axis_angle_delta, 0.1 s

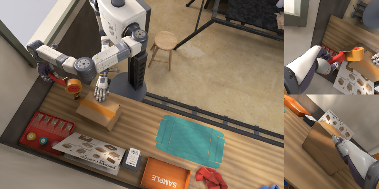R 346 182 944, 25 26 -93, 65 67 36, 30, tips 55 104 75, 27 144 97, 5 154 101, -17 145 97, -40 123 85. L 574 20 1194, 4 78 -62, -27 61 75, 7, tips 32 -37 122, 17 -65 126, 4 -53 122, -12 -52 119, -27 -56 109. Base. Camera 510 734 2241, -28 -26 -92, -79 61 6

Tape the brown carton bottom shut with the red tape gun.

right position: -0.1 -0.1 -1.1; rotation: -0.69 0.72 -0.02 3.1; gripper: 1.5; thumb: 0.0 0.0 0.0; index: 0.0 -0.3 0.4; middle: 0.0 -1.3 1.2; ring: 0.0 -0.3 0.4; little: 0.0 0.0 0.0
left position: 0.0 0.8 -0.9; rotation: 0.49 0.85 -0.20 1.5; gripper: 0.0; thumb: -1.7 -2.9 -1.4; index: 0.2 3.3 -1.5; middle: 0.1 0.3 -0.1; little: 0.0 0.0 0.0
base: 0.0 0.0 0.0
